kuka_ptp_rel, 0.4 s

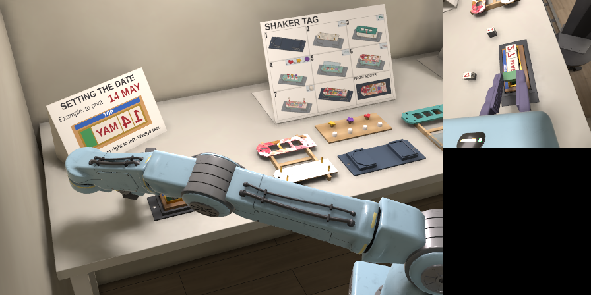R joints 1 79 -27 36 -71 140 -104, 631 -186 71, -72 -48 -50, -55 83 1, 23. Torso joints 502. Base. Camera 262 666 885, 21 -77 -60, -97 -26 0

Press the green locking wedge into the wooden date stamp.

PTP_REL {A1 -0.22, A2 -0.36, A3 0.91, A4 1.33, A5 1.09, A6 -2.32, A7 2.34}
GRIP(13.2)
